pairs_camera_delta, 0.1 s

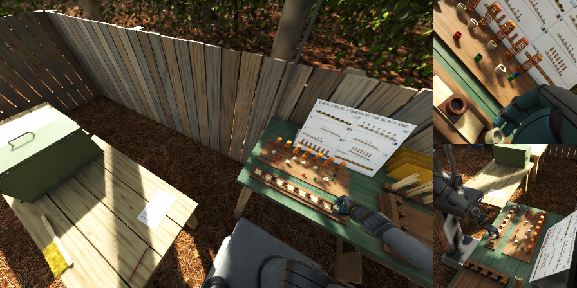R 539 283 643, 5 62 79, 53 -69 50, 17, tips 12 25 104, 20 53 105, 5 55 104. Base. Camera 725, 0 -64 -77

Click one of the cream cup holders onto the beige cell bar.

position x=+5 y=-27 z=-2 rotation rx=+0.0 ry=-0.7 rz=-0.1 grip=+11 thumb thumb_x=+1 thumb_y=-6 thumb_z=+0 index index_x=+0 index_y=+6 index_z=+0 middle middle_x=+0 middle_y=+5 middle_z=+0 | base forward=+0 left=+0 turn_left=+0.0
